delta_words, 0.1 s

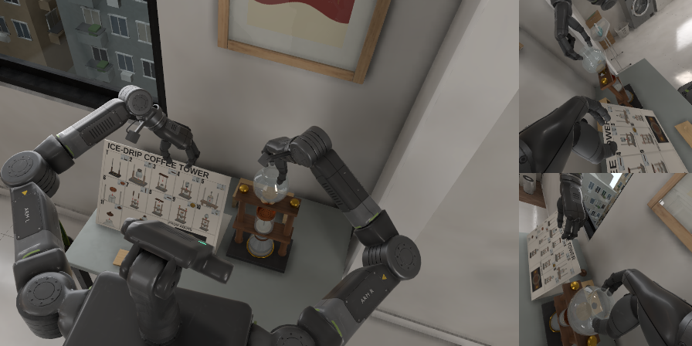R 118 884 752, 0 100 0, -40 0 92, 50, tips 15 15 124, 24 80 126, 6 79 125, -10 42 56, -22 41 51. L -144 954 828, 0 100 1, -99 0 11, 38, tips 14 -20 125, 24 -73 125, 6 -73 126, -9 -40 65, -22 -39 59. Base. Camera 2037, 7 76 64, 100 -9 0

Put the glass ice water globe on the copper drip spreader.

R up 1 tipaway 0 close 15t501521497i499489499m500490498r499500501l500500500 L right 0 close 1t500500500i500500500m500500500r500500500l500500500 B500500500
